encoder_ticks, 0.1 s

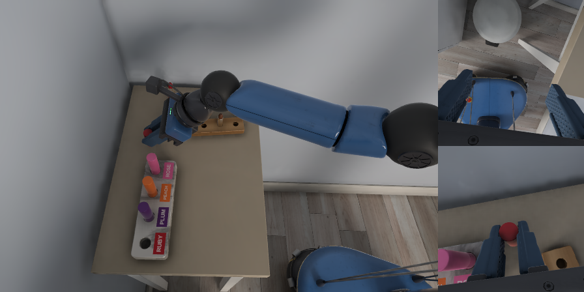R joints 32 26 62 19 -48 151, 661 -516 66, 68 -14 -72, -19 -98 0, 20. L joints -32 25 86 2 -105 -153, 519 -64 130, 7 -8 -99, -10 -99 7, 94. Torso joints 721. Camera 593 -148 612, -13 -50 -86, -98 18 5
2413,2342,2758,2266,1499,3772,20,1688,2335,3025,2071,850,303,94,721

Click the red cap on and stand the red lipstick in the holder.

2442,2341,2825,2242,1439,3810,0,1687,2335,3024,2070,851,303,94,721
